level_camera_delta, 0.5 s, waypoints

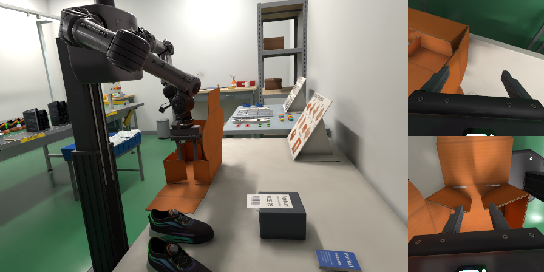R -83 320 991, 1 100 0, -98 1 20, 49. L -92 267 1309, 39 85 -36, 19 31 93, 100. Base. Camera 1224, -2 23 97, 100 7 0

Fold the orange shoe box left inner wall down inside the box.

R498506498500500501501 L486523420511510530501 B500500500
